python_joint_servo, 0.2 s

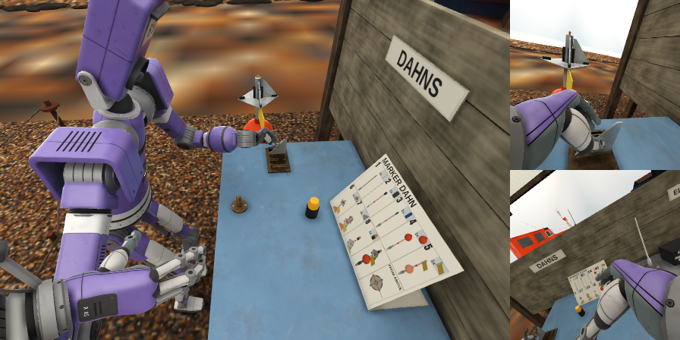R joints 14 55 80 115 112 -104 57, 263 -402 1290, 27 84 -47, 95 -31 0, 96, tips 15 -12 123, 21 106 124, 4 106 125, -13 107 122. L joints 28 23 -16 105 -29 -84 124, 527 335 899, 71 8 -70, 5 -100 -6, 23, tips 15 -28 125, 24 -66 125, 6 -66 125, -10 -40 66. Torso joints 482. Base. Camera 404 -607 1658, 2 71 -71, 100 -4 -2
right.servo_j([0.250, 0.968, 1.398, 2.006, 1.958, -1.823, 0.989])
right.gripper.move(0.096)
right.move_thumb(0.015, -0.012, 0.123)
right.move_index(0.021, 0.106, 0.124)
right.move_middle(0.004, 0.106, 0.125)
right.move_ring(-0.013, 0.107, 0.122)
left.servo_j([0.483, 0.404, -0.283, 1.834, -0.508, -1.466, 2.167])
left.gripper.move(0.023)
left.move_thumb(0.015, -0.028, 0.125)
left.move_index(0.024, -0.066, 0.125)
left.move_middle(0.006, -0.066, 0.125)
left.move_ring(-0.010, -0.040, 0.066)
torso.move(0.482)
base.move(0.000, 0.000, 0.000)

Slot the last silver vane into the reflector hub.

left.servo_j([0.515, 0.390, -0.297, 1.743, -0.516, -1.413, 2.196])
left.move_index(0.023, -0.065, 0.126)
left.move_ring(-0.010, -0.041, 0.066)
